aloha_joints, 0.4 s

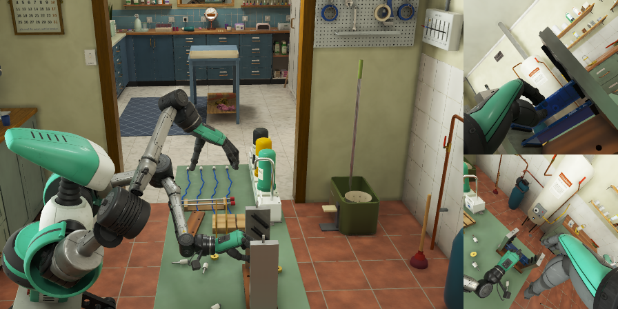R joints 152 33 -89 82 -80 100 -130, 484 -115 453, 0 0 -100, 100 0 0, 96, tips 15 -12 123, 21 106 124, 4 106 125, -13 107 122, -28 104 102. L joints 111 9 -115 99 2 -75 113, 616 -115 127, 77 -14 -62, -60 15 -78, 1, tips 15 -38 124, 23 -54 125, 6 -53 125, -10 -43 56, -22 -42 51. Torso joints 187. Base. Camera 252 -1363 984, 21 91 -37, 97 -23 -1
[1.946, 0.159, -2.010, 1.728, 0.028, -1.310, 1.975, 0.01, 0.015, -0.038, 0.124, 0.023, -0.054, 0.125, 0.006, -0.053, 0.125, -0.010, -0.043, 0.056, -0.022, -0.042, 0.051, 2.645, 0.582, -1.550, 1.433, -1.396, 1.743, -2.274, 1.00, 0.015, -0.012, 0.123, 0.021, 0.106, 0.124, 0.004, 0.106, 0.125, -0.013, 0.107, 0.122, -0.028, 0.104, 0.102, 0.187, 0.000, 0.000, 0.000]

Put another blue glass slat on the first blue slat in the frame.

[1.947, 0.157, -2.012, 1.726, 0.025, -1.312, 1.972, 0.05, 0.015, -0.035, 0.124, 0.024, -0.057, 0.125, 0.006, -0.056, 0.126, -0.010, -0.043, 0.056, -0.022, -0.042, 0.051, 2.645, 0.583, -1.550, 1.434, -1.396, 1.744, -2.273, 1.00, 0.015, -0.012, 0.123, 0.021, 0.106, 0.124, 0.004, 0.106, 0.125, -0.013, 0.107, 0.122, -0.028, 0.104, 0.102, 0.187, 0.000, 0.000, 0.000]
